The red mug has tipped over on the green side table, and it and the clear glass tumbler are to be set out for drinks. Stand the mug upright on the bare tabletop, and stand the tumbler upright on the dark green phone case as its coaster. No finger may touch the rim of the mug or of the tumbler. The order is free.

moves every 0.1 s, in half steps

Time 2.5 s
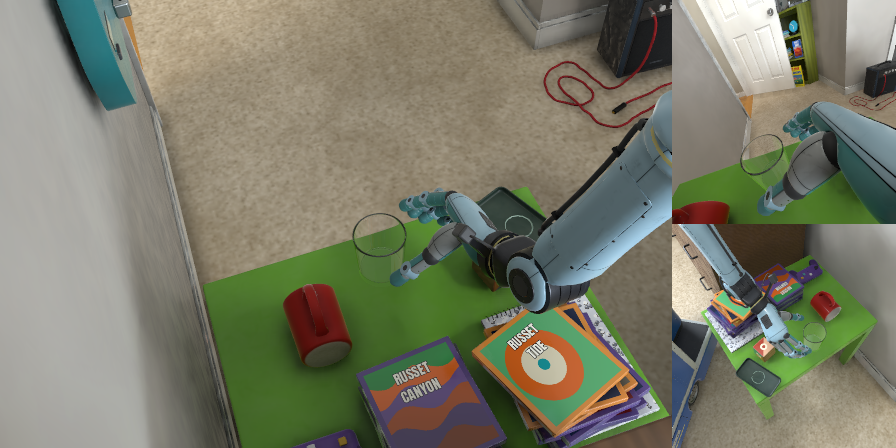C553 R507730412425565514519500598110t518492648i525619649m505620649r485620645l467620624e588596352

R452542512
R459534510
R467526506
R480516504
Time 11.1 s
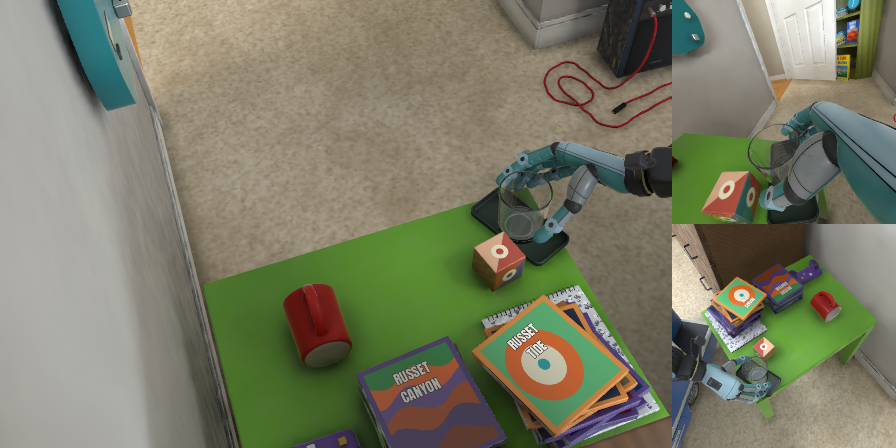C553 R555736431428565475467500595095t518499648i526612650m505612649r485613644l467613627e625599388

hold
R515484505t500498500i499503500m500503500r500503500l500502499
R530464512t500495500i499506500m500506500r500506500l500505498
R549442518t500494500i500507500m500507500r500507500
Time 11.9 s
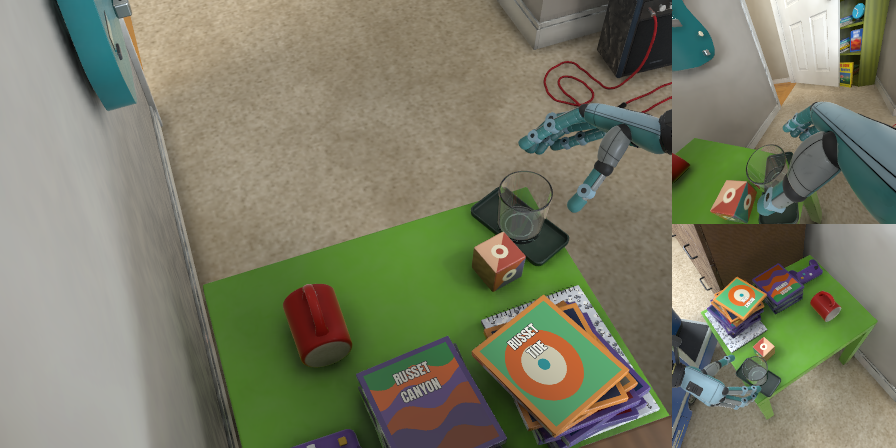C553 R564719434430565471461498592110t518492648i525620649m505620649r485620644l467617625e635586386

R426462482507460498500
R397480475509454499500
R388488470509454499500
R382488470510454501500
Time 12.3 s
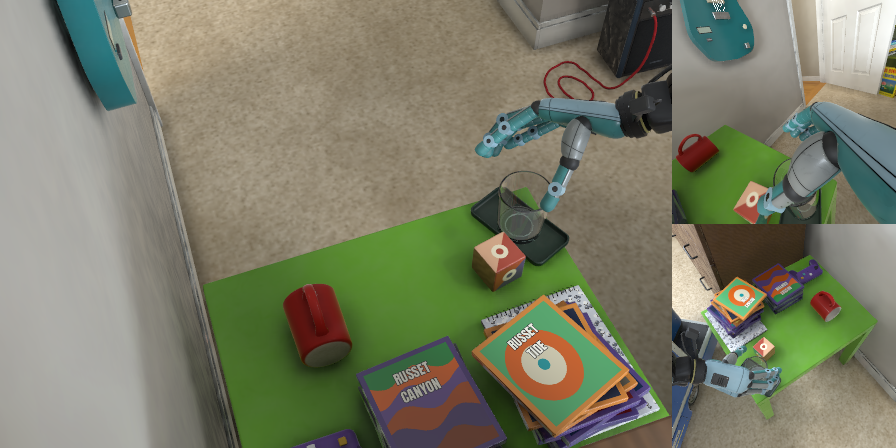C553 R547715429440568458438494578110t518492648i525620649m505620649r485620644l467617625e629585386

R382490468508454501500
R380490467508454501500
R380492467509454499500
R380492467511454499500
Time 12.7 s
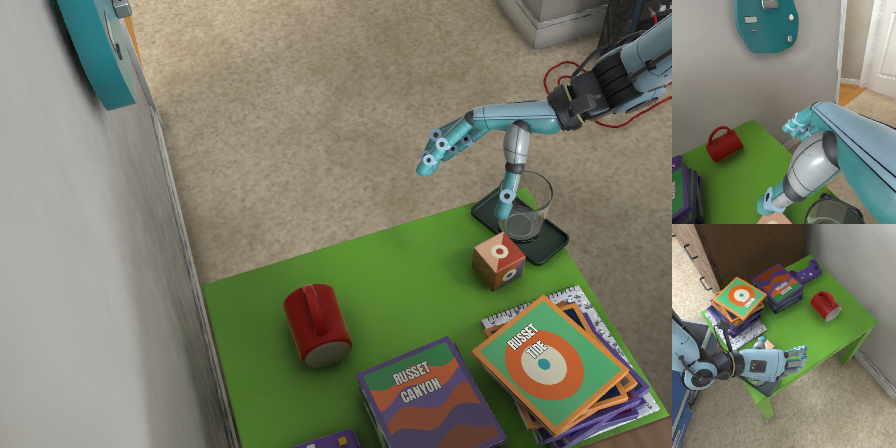C553 R527713423454571446419491557110t518492648i525620649m505620649r485620644l467617625e617589387

R380492467511454499500
R381490465510454501500
R381492465508454501500
R382494463508454501500
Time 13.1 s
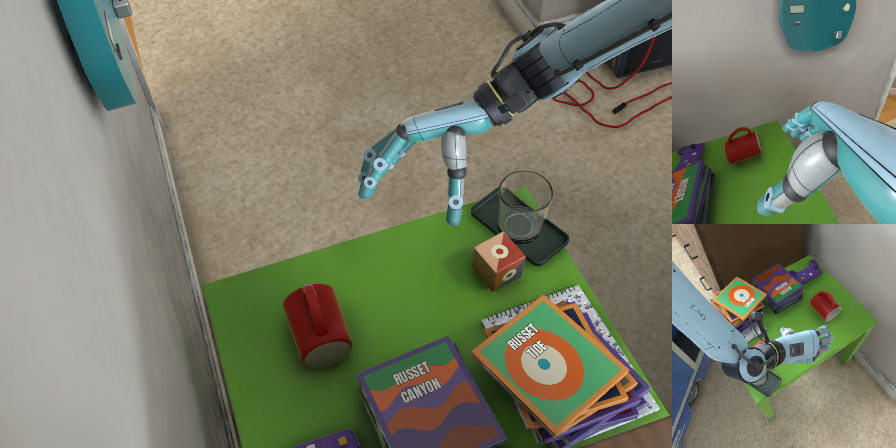C553 R507712416471574440406488532110t518492648i525620649m505620649r485620644l467617625e604596388

R384496462509454499500
R387500461511454499500
R390504458510456501500
R395510455508456501500
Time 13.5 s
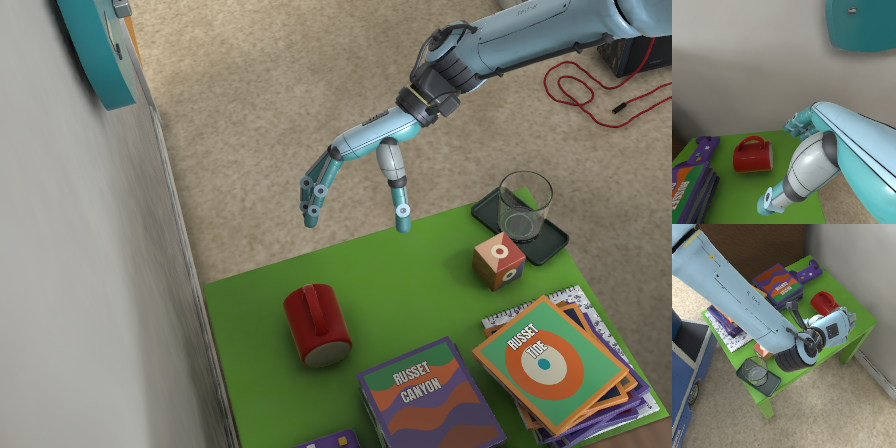C553 R489712409489578439401488503110t518492648i525620649m505620649r485620644l467617625e590607387

R402516453508456501500
R415526451508458501500
R430534450508462501500
R452540453506468500500
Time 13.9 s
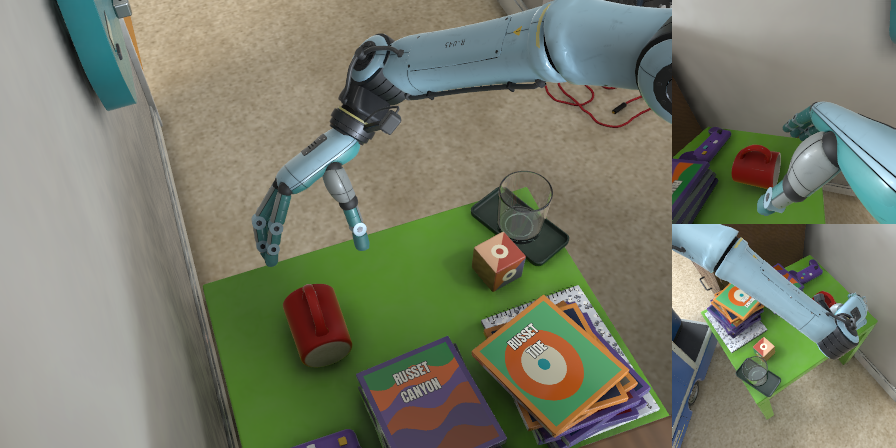C553 R475717401505582442403489477110t518492648i525620649m505620649r485620644l467617625e578624385

R471540461504476499500
R487528475502486501500
R496514488
hold
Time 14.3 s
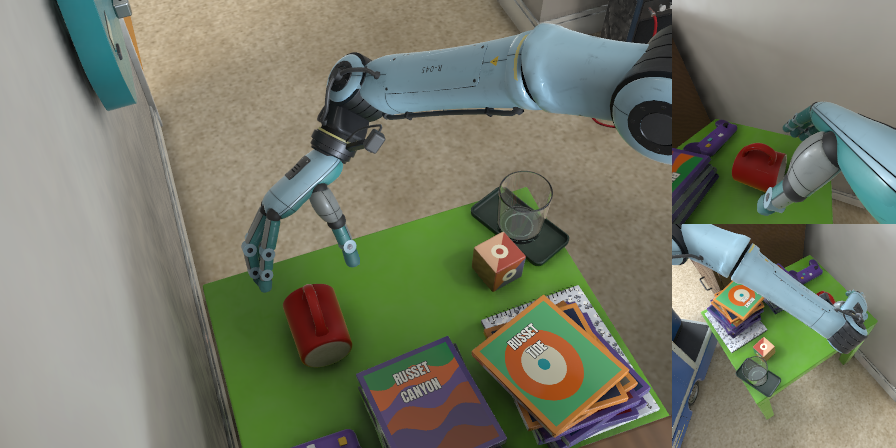C553 R473722397510582444406490469110t518492648i525620649m505620649r485620644l467617625e573633383

hold
hold
R501514490
R503530478
R505548466502502501500
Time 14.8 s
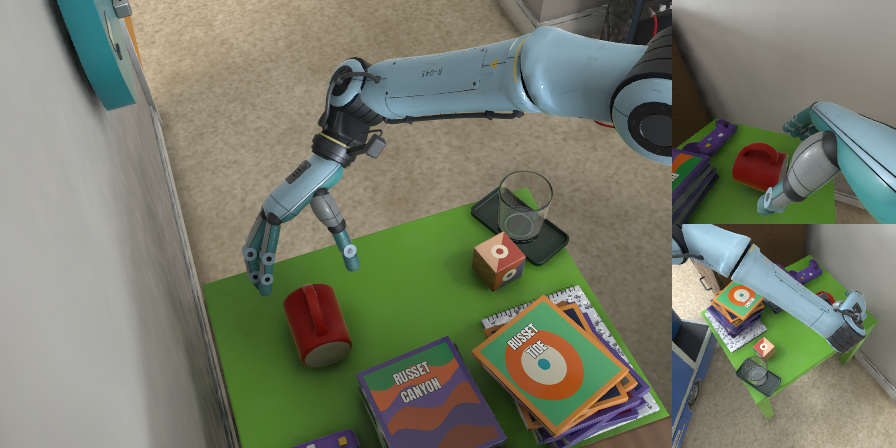C553 R473724395509582444405490469110t518492648i525620649m505620649r485620644l467617625e573634382

R506554462
R506556462
R507556465
R506548468
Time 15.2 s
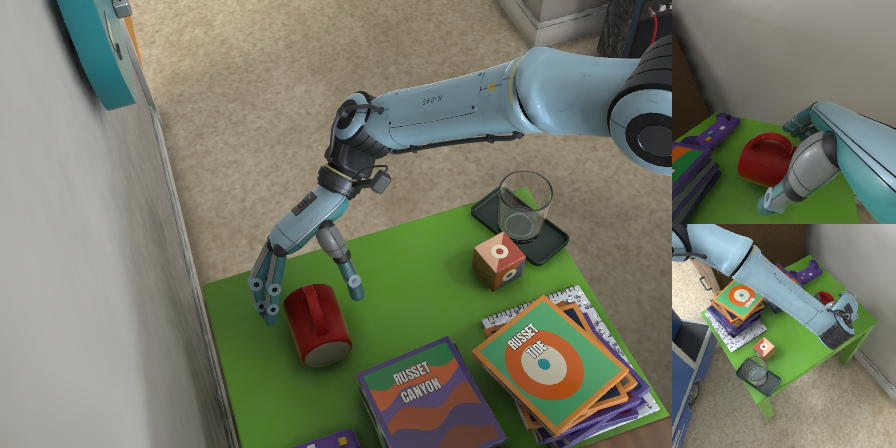C553 R474734389509583445405490470110t518492648i525620649m505620649r485620644l467617625e572634380

R504536474
R503522484
hold
hold
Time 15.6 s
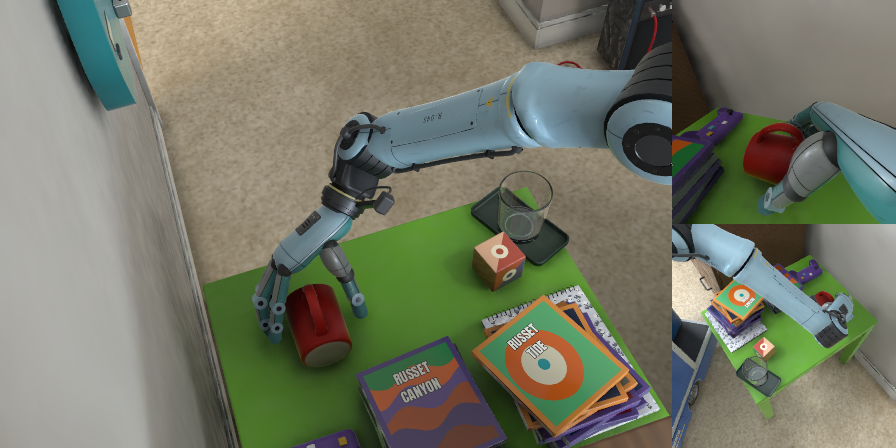C553 R474738385509583444405490470110t518492648i525620649m505620649r485620644l467617625e571636379

hold
Rt501509500i500500499m500492500r500508499l499507496
Rt503520501i500490502m500484500r499515496l498505498
Rt504534502i501484503m499487501r499515496l498505498
Ri503485502m498493503r499512496l498505497
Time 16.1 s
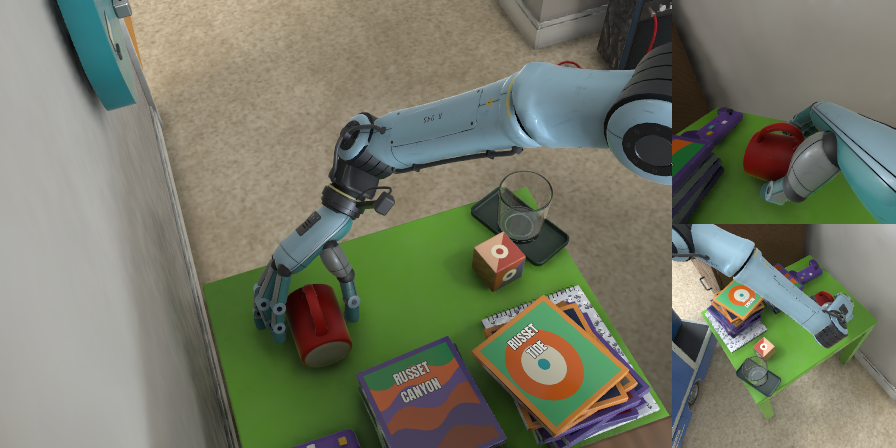C553 R474738385509583445405490470079t521511649i526611651m505606650r484634641l466622623e571636379

Rt502524500i502484501m498493503r499508498l498506496
Rt501530497i502484501m498493503r500506498l499505497
Rt500530497i502484501m498493503r500503499
Rt500530496i502484500m498492502l499505497
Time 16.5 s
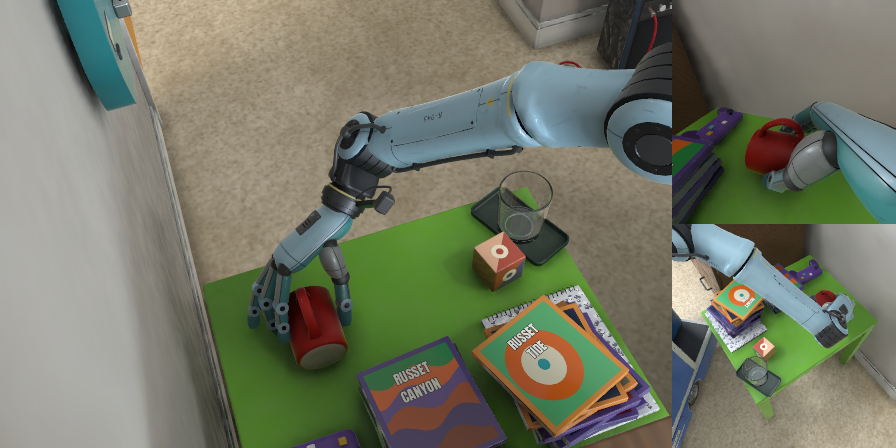C553 R474738386509583445405490470070t522520651i529608652m502608654r483643639l465625621e571636379

Rt499527496i500481500m499489501l498505496
Rt500527496l498505496
Rl499504497
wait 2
R501482498501498503500
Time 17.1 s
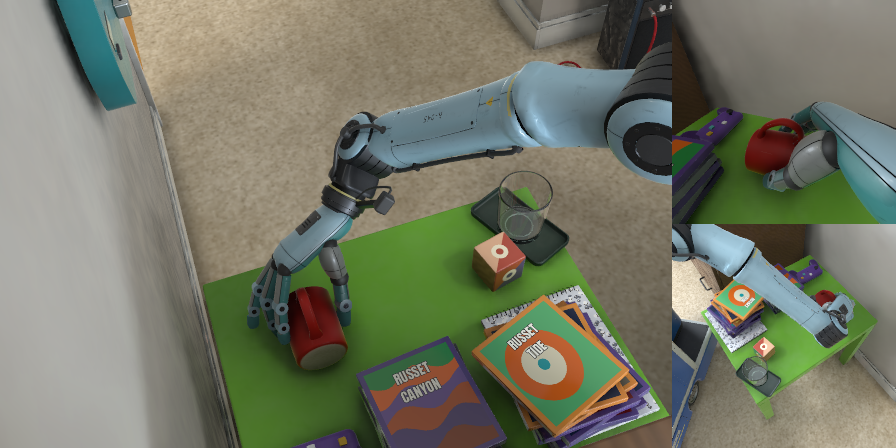C553 R474738386508583445405490470070t522520651i530607652m501608655r483643639l464629618e571635379

R501460498506498506500
R501432498513494511500
R500416500521492513500
R502432501526490517500
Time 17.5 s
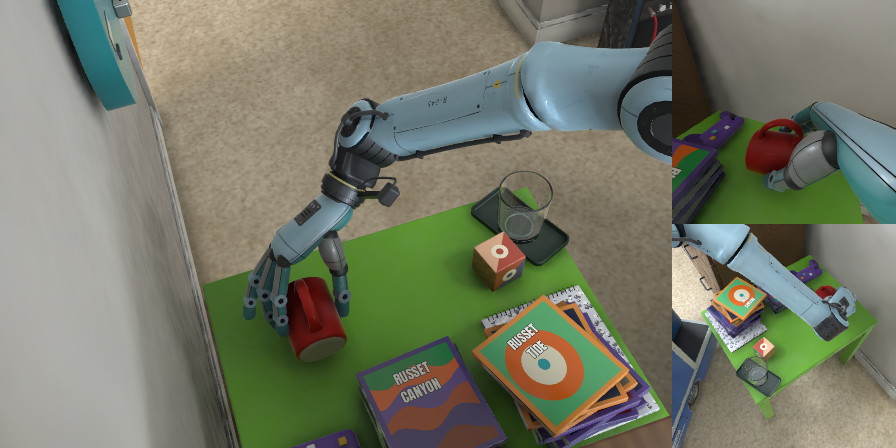C553 R474730385505587451407487467070t521520651i530607652m501608655r483643639l464630618e573625377

R501454503531490521500
R503478505535488522500
R503490503535488522500e519458475
R503494503534488524500e519464475
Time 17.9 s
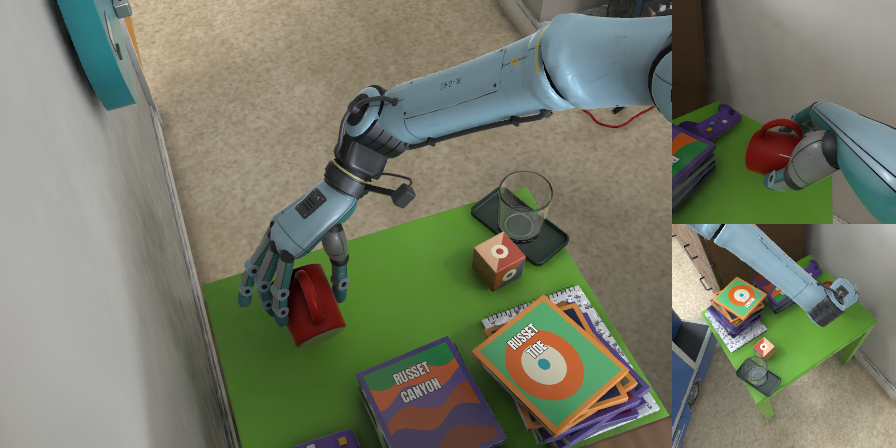C553 R474725387496595469411483457070t521520651i530607652m501608655r483643639l464630618e576614373

R503496503534488524500
R503496503536486524500
R503496503537486523500
R503496503535488522500
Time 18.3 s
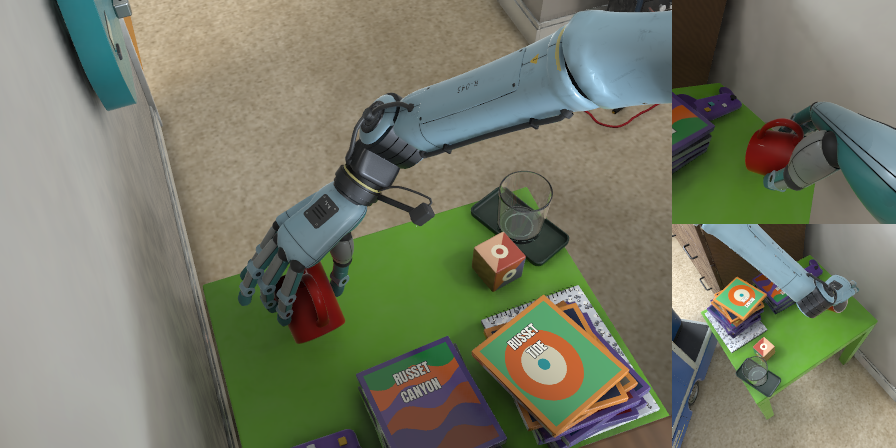C553 R474725388484598489418480447070t521520651i531607652m501608655r483643639l463630618e579608369

R505496504534488524500
R505500504534488524500
R505500504536488524500
R503500503536488524500
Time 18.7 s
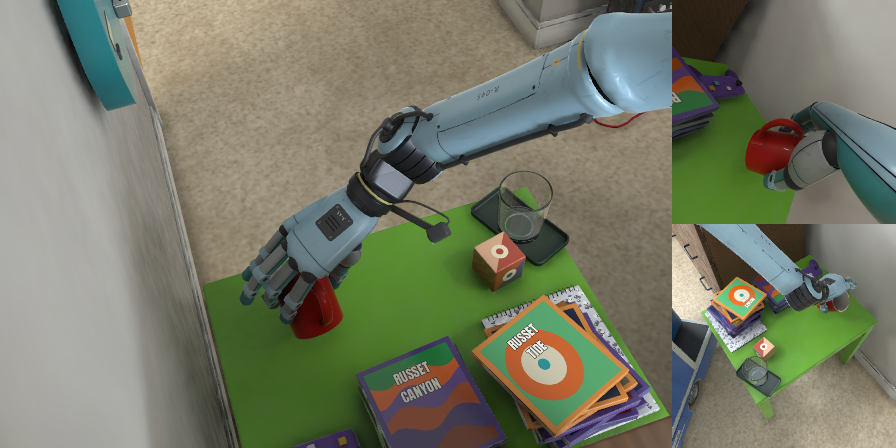C553 R474725390470595508425481437070t521520651i531607652m501608655r483643639l463630618e582605365

R505500504537488523500
R505500504535488522500
R503500505534488524500
R503502505534486524500
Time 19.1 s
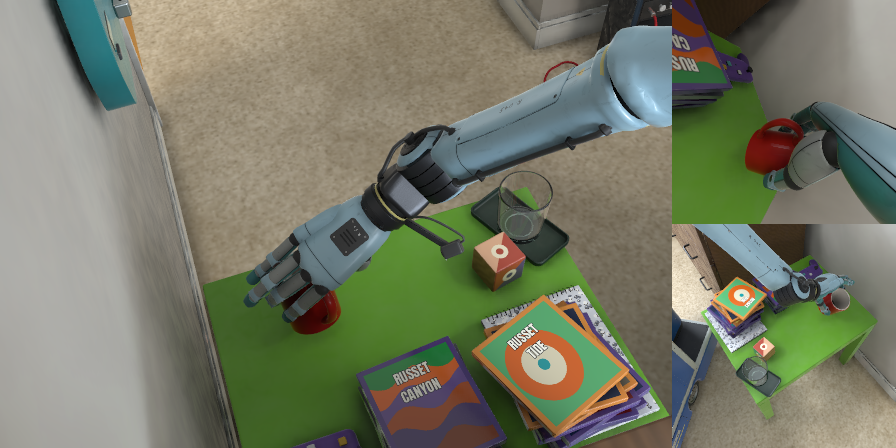C553 R474725391456586524432485428070t521520652i531607652m501607655r483643639l463630618e586604361

R504504506536486524500
R504504506536488524500
R504506506536488524500
R503516505533490521500
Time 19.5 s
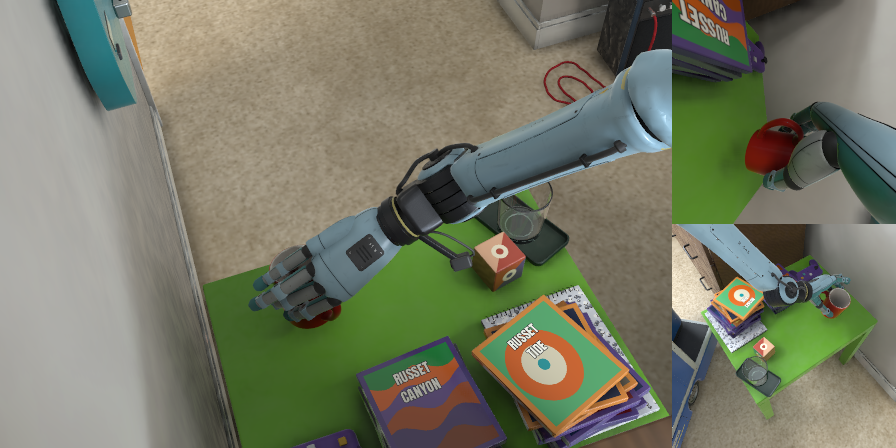C553 R474725393441572537440492421070t522520652i531607652m501607655r483643639l463630618e591608358

R503530503530490518500
R504540501522492516500
R504544499517494512500e508554494
R502530501510496508500
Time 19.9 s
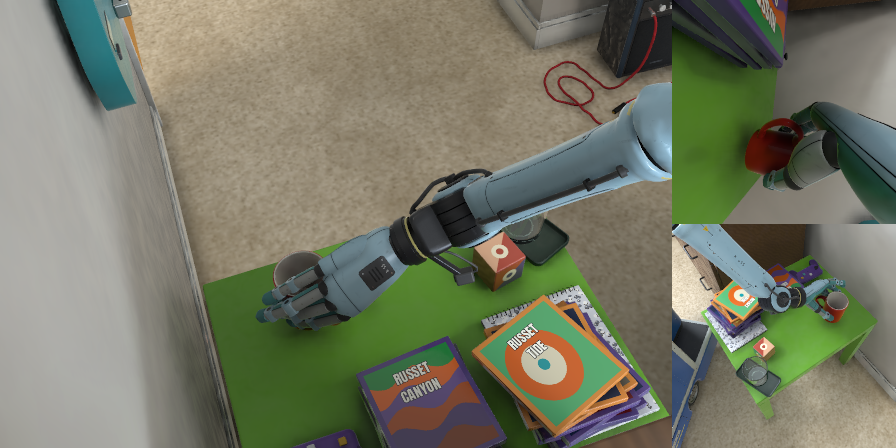C553 R474731394433560544444499417070t522520652i531607652m501607655r483643639l463630618e593616356

R502514501
hold
hold
hold
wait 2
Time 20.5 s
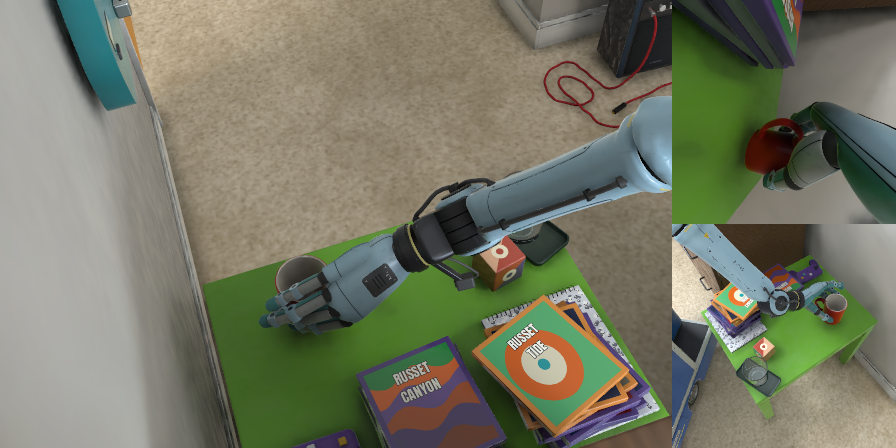C553 R474733394432558545445500416070t522520652i531607652m501607655r483643639l463630618e593618356

R500500500
R500506500
R500510500
R501512498
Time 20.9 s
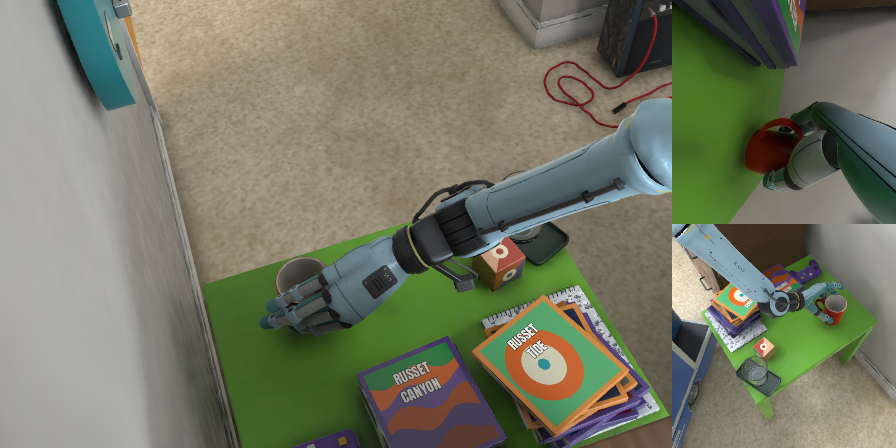C553 R474734394432558545445500416070t522520652i531607652m501607655r483643639l463630618e593619356

R501510498
R501510498
R500508500
R500508500
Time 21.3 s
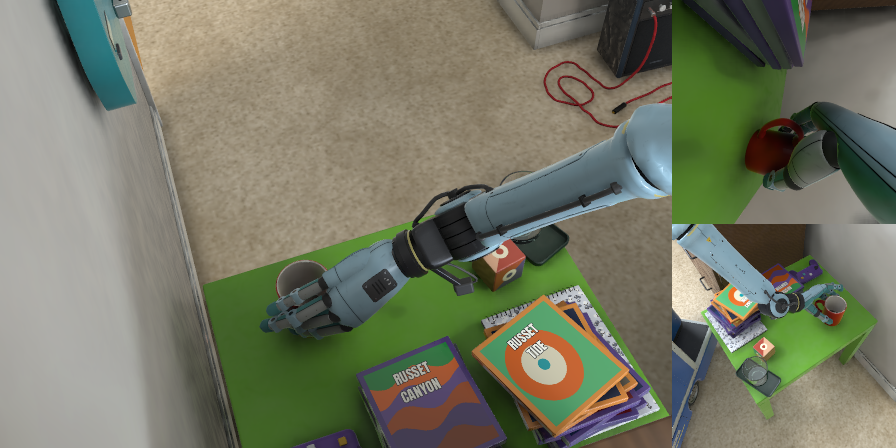C553 R474736394431557545445500416070t522520652i531607652m501607655r483643639l463630618e592621357

R500508500
R502510501
R500498500
hold
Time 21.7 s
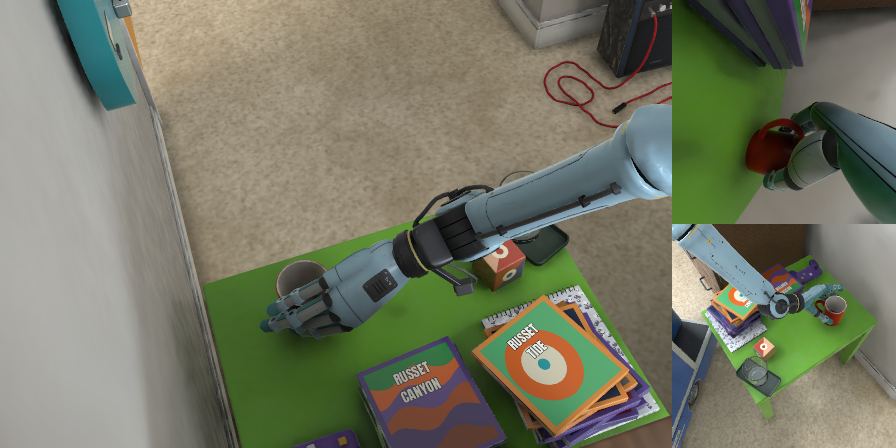C553 R474736394431557545445499416070t521520652i530607652m500607655r483643639l463630618e592621357

hold
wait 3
Rt499516499i500495501m500502500
Rt495486499i501508499m499517498
Rt494480498i501511498
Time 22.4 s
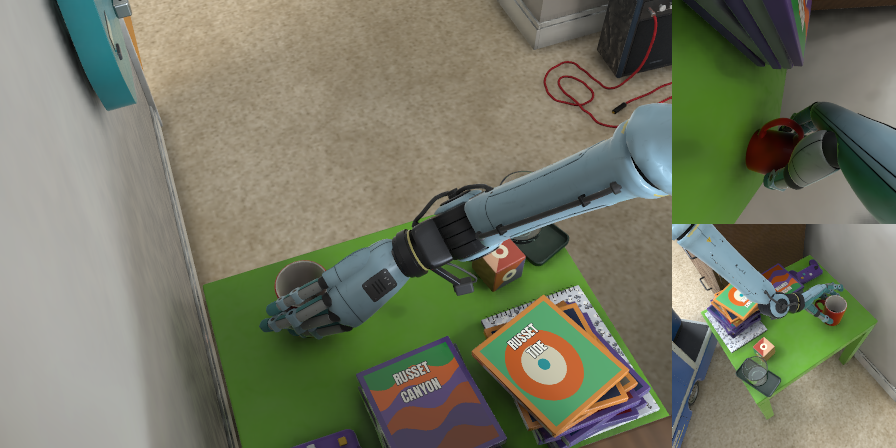C553 R474736394431558545445500416074t520520652i531610651m500613655r483643639l463630618e592621357

Rt494475497i501513497m499517497
R502502501t496476495i499510498m501512498
Rt497476493i496508498m503507497
Rt498479492i496509497m504503497
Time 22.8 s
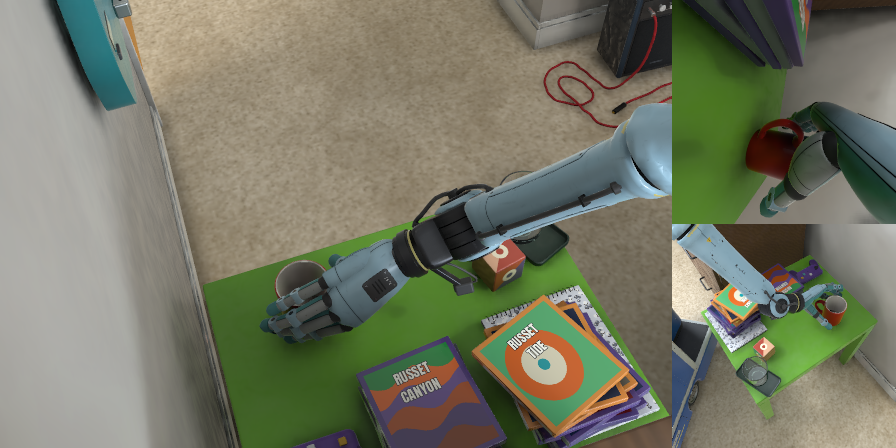C553 R474736394432558545445500416114t514487647i530625648m501631652r483643639l463630618e592621357

Rt498486494i497509496m503502497
Rt499492496i498507497m502500498
Rt499497499m501499499
hold
